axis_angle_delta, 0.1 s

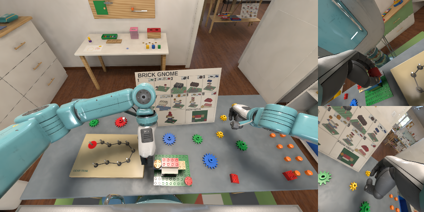R 430 -321 143, 0 0 -100, 99 -15 0, 3, tips 18 34 106, 18 60 107, 6 44 74. L 286 43 168, 0 0 -100, 99 15 0, 26, tips 15 -26 124, 24 -67 125, 7 -67 125. Base. Head 0 52. Camera 139 0 630, 62 0 -78, 0 -100 0

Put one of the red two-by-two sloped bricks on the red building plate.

right position: 0.0 0.0 0.0; rotation: 0.98 -0.15 0.14 0.1; gripper: 0.2; thumb: 0.0 0.0 0.0; index: 0.0 0.0 0.0; middle: 0.0 0.0 0.0
left position: -1.1 -5.4 0.2; rotation: -0.08 0.00 -1.00 7.4; gripper: 1.1; thumb: 0.2 -1.9 -0.5; index: -0.1 0.9 -0.2; middle: -0.1 1.0 -0.4
base: 0.0 0.0 0.0
